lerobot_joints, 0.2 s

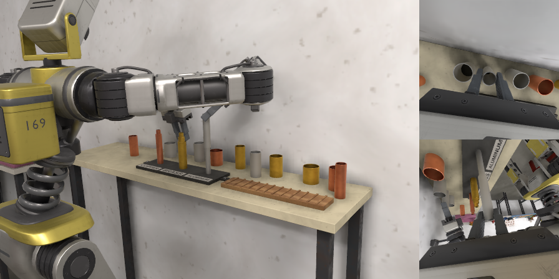R joints 92 48 -88 81 -42 88 -83, 446 -148 198, -33 66 -67, -89 -45 0, 21. L joints 89 19 -93 75 -104 77 -123, 574 71 84, 29 0 -96, -2 -100 0, 29. Torso joints 415. Base. Camera -481 -879 393, 77 60 -22, 61 -79 -4
{"right_j1.pos": 92.1, "right_j2.pos": 47.7, "right_j3.pos": -87.7, "right_j4.pos": 81.3, "right_j5.pos": -41.6, "right_j6.pos": 87.5, "right_j7.pos": -82.6, "right_grip.pos": 19, "left_j1.pos": 89.2, "left_j2.pos": 19.1, "left_j3.pos": -93.4, "left_j4.pos": 75.5, "left_j5.pos": -104.1, "left_j6.pos": 77.0, "left_j7.pos": -122.7, "left_grip.pos": 27, "t1.pos": 414.6, "forward.pos": 0.0, "left.pos": 0.0, "turn_left.pos": 0.0}

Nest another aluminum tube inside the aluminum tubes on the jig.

{"right_j1.pos": 88.3, "right_j2.pos": 47.9, "right_j3.pos": -88.3, "right_j4.pos": 81.6, "right_j5.pos": -43.4, "right_j6.pos": 85.0, "right_j7.pos": -85.4, "right_grip.pos": 0, "left_j1.pos": 89.1, "left_j2.pos": 19.1, "left_j3.pos": -93.4, "left_j4.pos": 75.4, "left_j5.pos": -104.1, "left_j6.pos": 76.9, "left_j7.pos": -122.7, "left_grip.pos": 0, "t1.pos": 414.6, "forward.pos": 0.0, "left.pos": 0.0, "turn_left.pos": 0.0}
